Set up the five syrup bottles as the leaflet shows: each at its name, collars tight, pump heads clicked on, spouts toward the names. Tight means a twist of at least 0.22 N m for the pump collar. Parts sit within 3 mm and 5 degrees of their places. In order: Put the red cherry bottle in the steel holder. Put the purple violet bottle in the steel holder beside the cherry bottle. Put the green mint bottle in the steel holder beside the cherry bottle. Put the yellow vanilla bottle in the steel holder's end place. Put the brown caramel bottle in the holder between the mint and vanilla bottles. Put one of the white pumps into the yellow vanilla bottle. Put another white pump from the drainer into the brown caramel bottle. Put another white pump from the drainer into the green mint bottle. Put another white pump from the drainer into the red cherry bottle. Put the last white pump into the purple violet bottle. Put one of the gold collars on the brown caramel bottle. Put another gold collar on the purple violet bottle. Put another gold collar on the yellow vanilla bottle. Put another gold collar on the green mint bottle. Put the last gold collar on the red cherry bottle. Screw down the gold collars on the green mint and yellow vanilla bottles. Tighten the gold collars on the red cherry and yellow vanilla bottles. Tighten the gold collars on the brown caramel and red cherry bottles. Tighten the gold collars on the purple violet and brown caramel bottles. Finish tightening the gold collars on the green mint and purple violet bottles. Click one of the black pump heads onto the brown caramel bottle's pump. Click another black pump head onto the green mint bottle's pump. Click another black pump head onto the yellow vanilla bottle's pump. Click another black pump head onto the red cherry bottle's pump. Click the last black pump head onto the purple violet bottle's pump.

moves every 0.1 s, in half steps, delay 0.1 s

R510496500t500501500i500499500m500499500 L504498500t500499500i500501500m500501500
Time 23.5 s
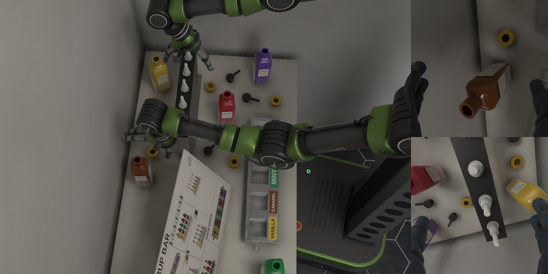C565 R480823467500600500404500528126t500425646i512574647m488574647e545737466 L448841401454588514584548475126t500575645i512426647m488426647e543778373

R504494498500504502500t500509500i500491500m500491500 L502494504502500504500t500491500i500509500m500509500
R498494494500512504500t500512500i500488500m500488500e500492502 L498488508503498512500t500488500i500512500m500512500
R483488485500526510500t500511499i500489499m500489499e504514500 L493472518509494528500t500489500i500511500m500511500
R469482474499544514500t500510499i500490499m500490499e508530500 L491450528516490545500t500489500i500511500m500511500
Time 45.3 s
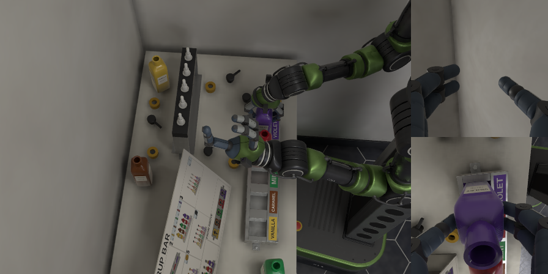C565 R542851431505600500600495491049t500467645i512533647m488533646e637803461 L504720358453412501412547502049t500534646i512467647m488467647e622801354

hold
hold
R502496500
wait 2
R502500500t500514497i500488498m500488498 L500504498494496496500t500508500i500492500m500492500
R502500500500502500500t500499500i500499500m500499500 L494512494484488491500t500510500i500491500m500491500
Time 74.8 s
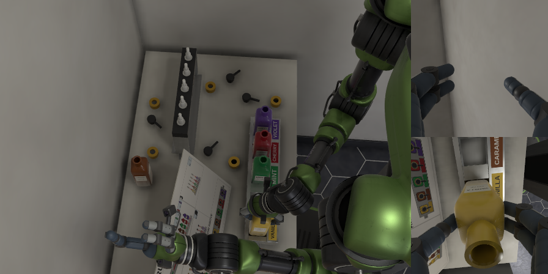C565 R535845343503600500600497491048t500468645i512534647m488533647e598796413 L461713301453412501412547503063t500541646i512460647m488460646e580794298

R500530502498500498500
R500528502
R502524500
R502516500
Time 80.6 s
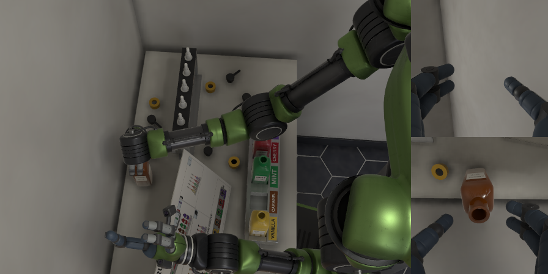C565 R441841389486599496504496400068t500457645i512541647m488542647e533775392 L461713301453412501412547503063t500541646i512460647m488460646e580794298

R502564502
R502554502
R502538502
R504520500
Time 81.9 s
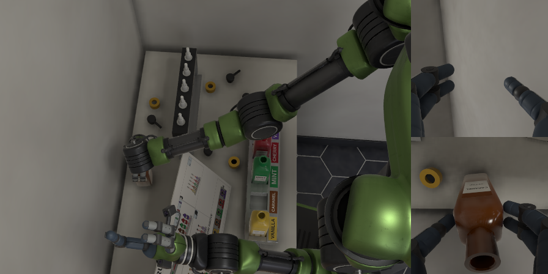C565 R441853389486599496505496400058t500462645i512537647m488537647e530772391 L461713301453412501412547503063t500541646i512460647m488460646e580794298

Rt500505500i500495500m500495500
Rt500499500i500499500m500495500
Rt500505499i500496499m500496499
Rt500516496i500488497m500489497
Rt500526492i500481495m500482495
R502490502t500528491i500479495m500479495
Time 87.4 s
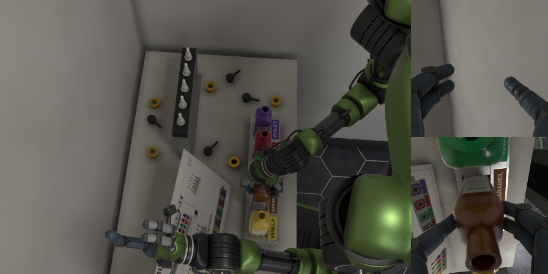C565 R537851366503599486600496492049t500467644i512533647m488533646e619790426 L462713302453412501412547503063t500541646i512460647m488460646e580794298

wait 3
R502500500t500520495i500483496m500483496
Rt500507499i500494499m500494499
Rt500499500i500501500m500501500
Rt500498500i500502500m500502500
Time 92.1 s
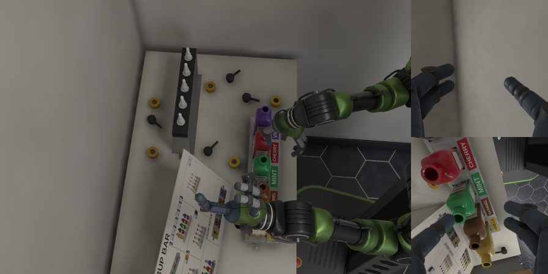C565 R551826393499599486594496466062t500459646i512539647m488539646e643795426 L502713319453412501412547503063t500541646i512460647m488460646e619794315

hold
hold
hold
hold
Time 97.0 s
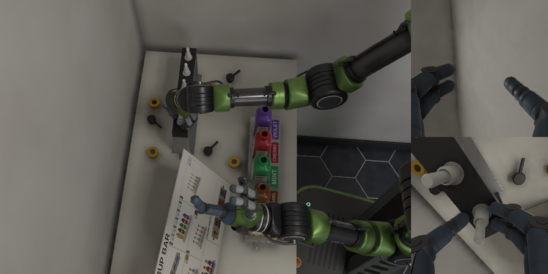C565 R473838422494600504582507444027t500478646i512521647m488522647e578779417 L500713318453412501412547503063t500541646i512460647m488460646e619794314

Rt500505500i500495500m500494500
Rt500505500i500494500m500494500
Rt500505500i500494500m500494500
Rt500505500i500494500m500494500
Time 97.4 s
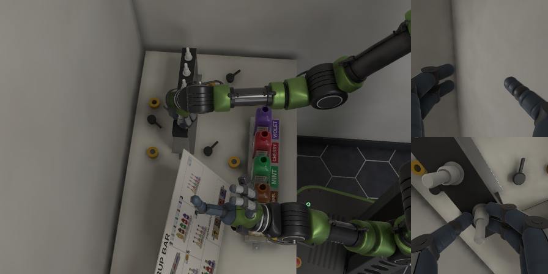C565 R473838422494600504582507444013t500484646i512515647m488514647e578779417 L501713318453412501412547503063t500541646i512460647m488460646e619794314

Rt500500499i500499500m500494500
Rt500503499i500497499m500497499
Rt500507497i500494497m500495497
Rt500511496i500492497m500494497
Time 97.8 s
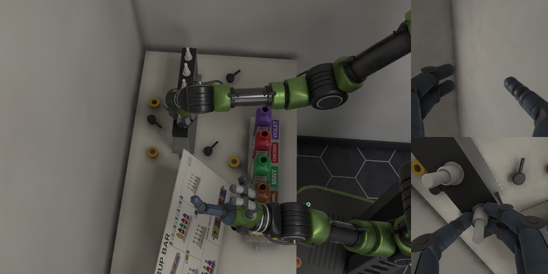C565 R474838422494600504582507444010t500485646i512513647m488511647e578779417 L501713318453412501412547503063t500541646i512460647m488460646e619794314

R502492502t500509497i500493498m500495498
R502480502t500508497i500494498m500495498
R502454502i500493497
R502424500
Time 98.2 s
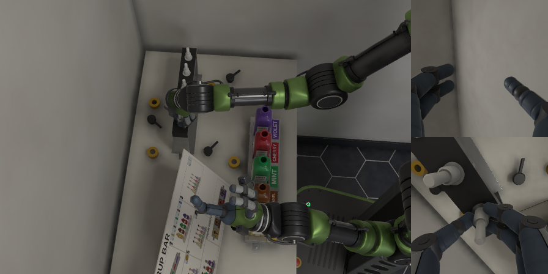C565 R473836422494600504582507443008t500487645i512513647m488511647e578779417 L500713318453412501412547503063t500541646i512460647m488460646e619794314

R502396500
R502376500
R502364500t500509497i500492497m500493497
R502358500t500510496i500491496
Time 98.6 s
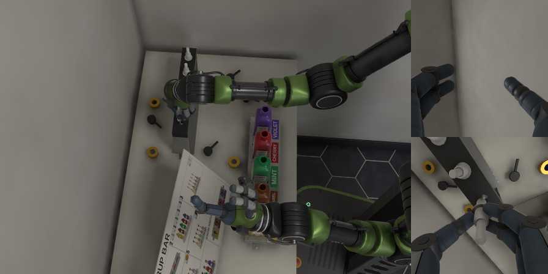C565 R473819422494600504582507444008t500487645i512513647m488511647e576778417 L501713318453412501412547503063t500541646i512460647m488460646e619794314

R502364498m500492496
R506376496
R515388483m500492497
R532400463498498498500
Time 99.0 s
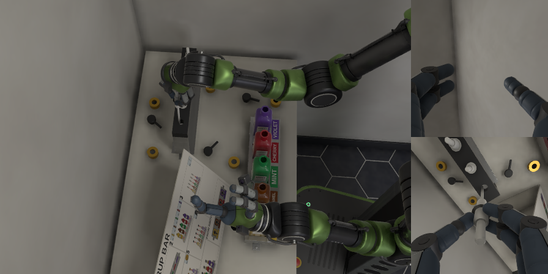C565 R474797422494600504582507444007t500487645i512513646m488510646e571775416 L500713318453412501412547503063t500541646i512460647m488460646e619794314

R549414436498496496500t500508497i500492497m500494498
R566434417498494496500t500509496i500491497m500493497
R577454401498494494500t500510496m500492497
R583470394496492494500
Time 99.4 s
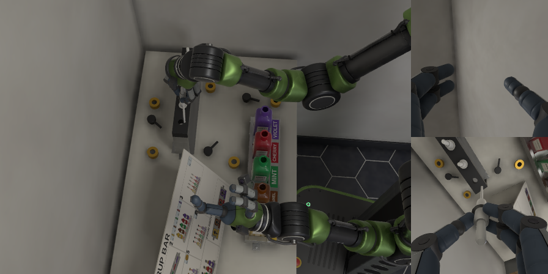C565 R481783412495600503584506445007t500487645i512513647m488510647e572775410 L500713318453412501412547503063t500541646i512460647m488460646e619794314

R585480392496490494500
R587488390496486494500
R589494390498480496500
R589496390498472496500
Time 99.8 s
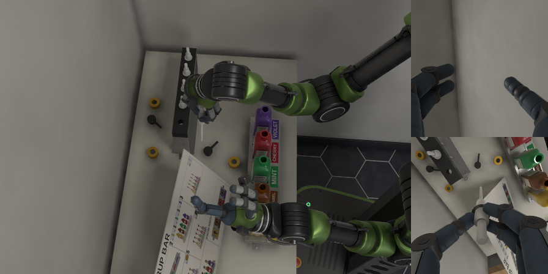C565 R495780393498600501587503451007t500487645i512513647m488510647e578778403 L500713318453412501412547503063t500541646i512460647m488460646e619794314

R589498392500464498500
R589498392500458500500
R589502392500450502500
R589504392500446504500t500506498i500492497m500494498
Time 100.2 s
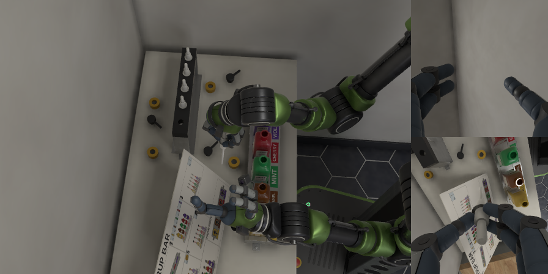C565 R510780374498600501595503470007t500487645i512513647m488510647e587782397 L500713318453412501412547503063t500541646i512460647m488460646e619794314

R589512392500442506500t500507498
R589520394500442506500
R585528400498446504500
R578536409498454502500t500509497i500491497m500493497
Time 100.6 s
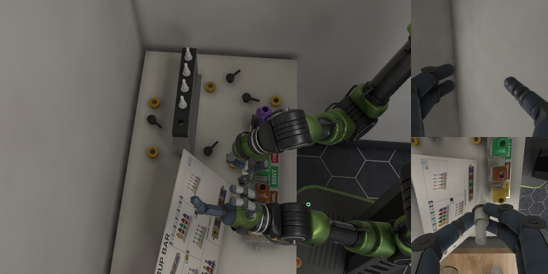C565 R524782356494600501600506503008t500487645i512513647m488511647e597786394 L500713318453412501412547503063t500541646i512460647m488460646e619794314

R563538429498466502500t500510496i500490496m500492496
R542536454498480502500
R525526475498490500500m500492497
R512514491t500506497i500492497m500495498
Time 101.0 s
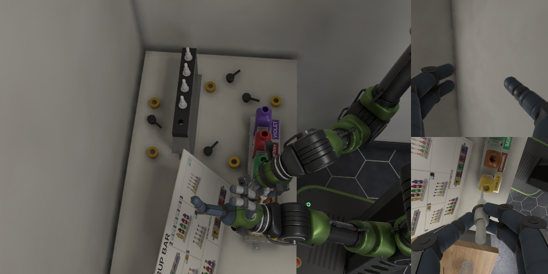C565 R534788344493600499597507522007t500487645i512513647m488510646e604788395 L500713318453412501412547503063t500541646i512460647m488460646e619794314

hold
Rt500506498
Ri500493497
hold
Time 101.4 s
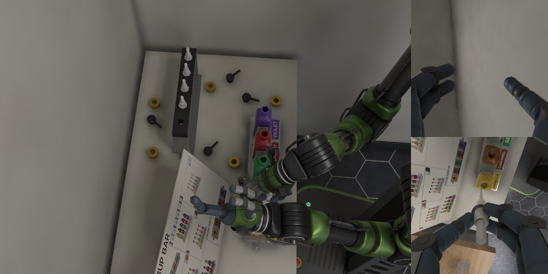C565 R534790343494600498597507522008t500487645i512513647m488510646e604789395 L500713318453412501412547503063t500541646i512460647m488460646e619794314

hold
hold
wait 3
R508508506
R510518508
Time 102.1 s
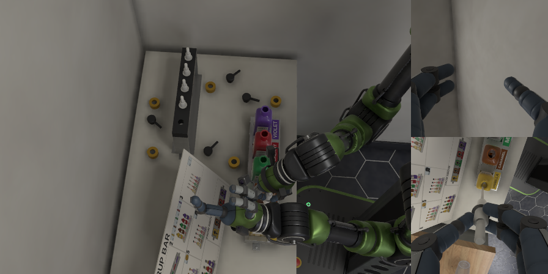C565 R534789343494600498597507522008t500487645i512513647m488510646e604789395 L500713318453412501412547503063t500541646i512460647m488460646e619794314

R510536508
R506550506
R504572502
R500588500502500500500
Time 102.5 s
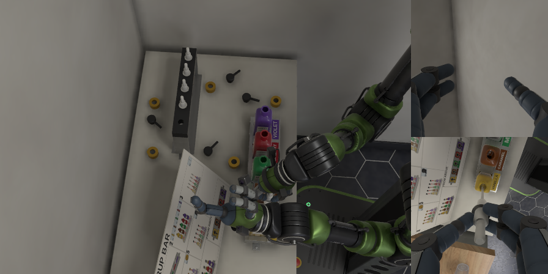C565 R535796344494600498597506522008t500487645i512513647m488510646e608791399 L501713318453412501412547503063t500541646i512460647m488460646e619794314

R500604498502500498500
R500606498
R500604498500500498500
R500596500t500509496i500492497m500494497
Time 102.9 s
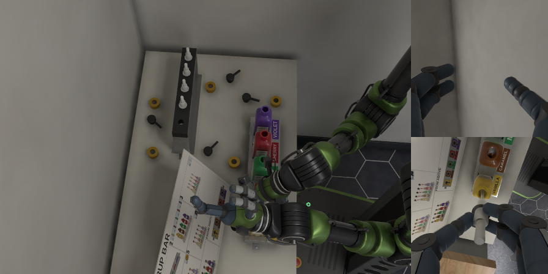C565 R535813344495600500597505523008t500487645i512513647m488510646e613793403 L500713318453412501412547503063t500541646i512460647m488460646e619794314

R500580500500500500500t500510496i500491497m500493497
R502564502
R504554502i500490496
R504548500
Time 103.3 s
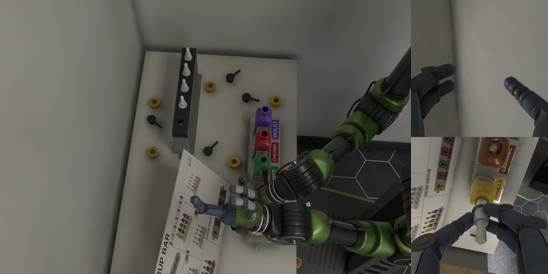C565 R534826344495600500597504522007t500487645i512513647m488510646e615794405 L500713318453412501412547503063t500541646i512460647m488460646e619794314

R504542500
R504536500
R504522502
hold
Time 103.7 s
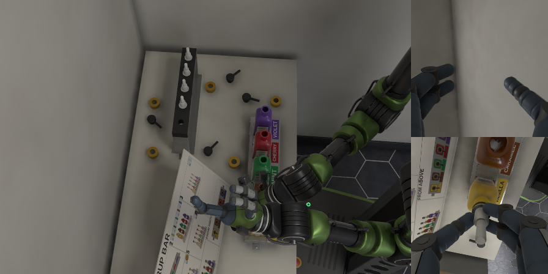C565 R535834344495600500597505523007t500487645i512513647m488510646e616794406 L500713318453412501412547503063t500541646i512460647m488460646e619794314

hold
hold
Rt500507497i500493497m500494498
Rt500502499i500497499m500498499
Rt500499500i500501500m500501500
